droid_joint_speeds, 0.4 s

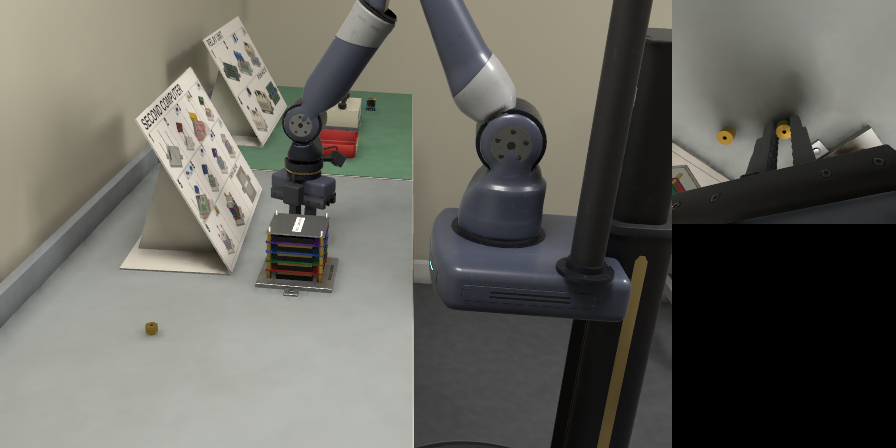R joints 5 39 110 0 31 -71, 412 -29 16, 0 0 -100, -91 41 0, 17. Torso joints 537. Base. Camera 263 1322 605, 6 -92 -38, -100 -8 4

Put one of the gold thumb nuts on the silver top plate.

[-0.06, -0.34, -0.05, -0.01, 0.40, -0.39, 0.89, 0.000, 0.000, 0.000, 0.000]
